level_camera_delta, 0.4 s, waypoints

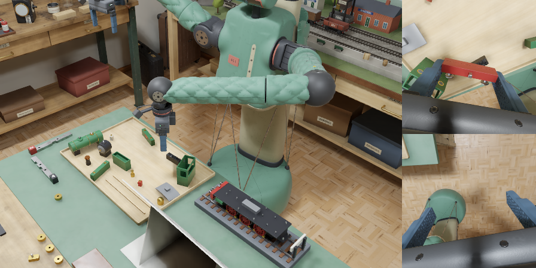R -406 717 1725, 0 100 0, -79 0 61, 110. L -127 923 1197, 0 100 0, -6 0 100, 76. Base. Camera 1047, 0 60 80, 100 -1 0

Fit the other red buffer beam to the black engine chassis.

R500500500500500500500 L604481396500526500490 B500500500
